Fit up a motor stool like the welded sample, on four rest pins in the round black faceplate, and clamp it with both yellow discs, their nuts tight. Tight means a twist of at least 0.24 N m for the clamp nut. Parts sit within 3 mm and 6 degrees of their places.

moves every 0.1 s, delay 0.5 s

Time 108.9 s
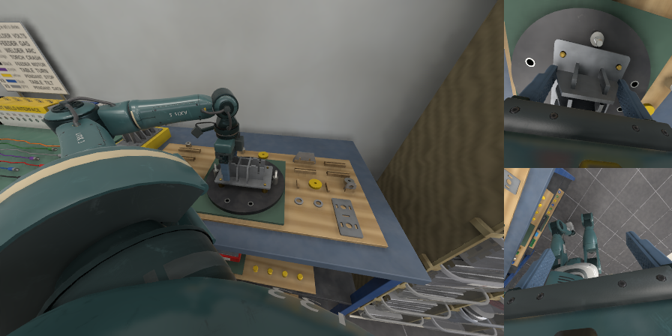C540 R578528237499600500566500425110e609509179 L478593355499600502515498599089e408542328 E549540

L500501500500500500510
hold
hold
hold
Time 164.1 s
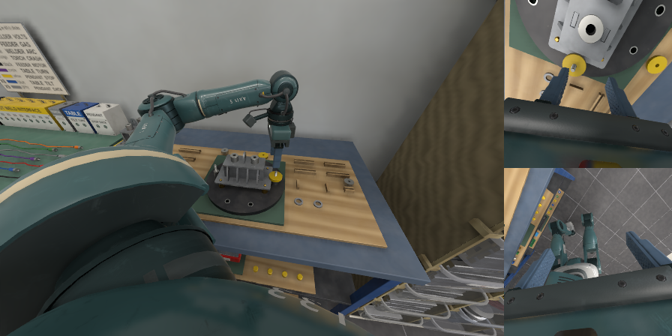C540 R578529237499600500566500425110e609509179 L514583357500600500491500600057e441544347 E549540

L493513541501465501500
L494518534501470500500
L496524527501477500500
L498527515501487500500
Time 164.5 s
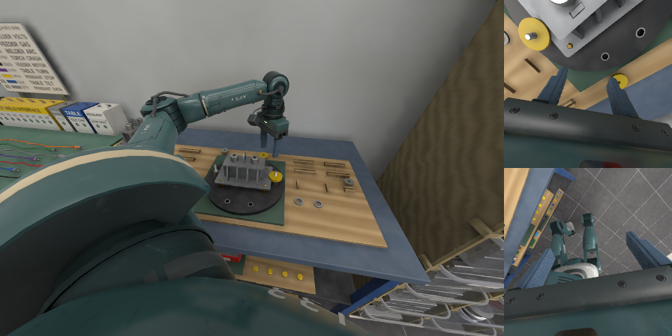C540 R578529237499600500566500425110e609509179 L511587375500600500441500581061e442545347 E549540

L500524505
L500515500
hold
L500500500500500500500
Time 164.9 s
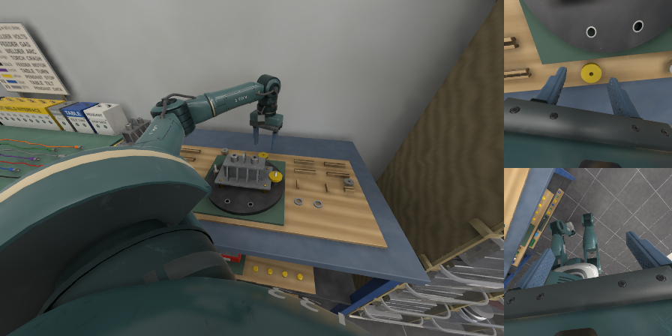C540 R578529237499600500566500425110e609509179 L508593391500600499410500543063e447547348 E549540

hold
L500500500
L500501500500500500491
L501508501e501500500
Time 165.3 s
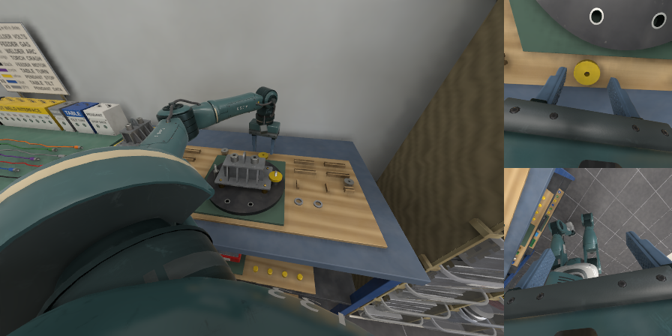C540 R578529237499600500566500425110e609509179 L508602395500600500405500532063e449550349 E549540

L501514501500501500500e501500500
L501516501
L501512500
L500508500
L500503500
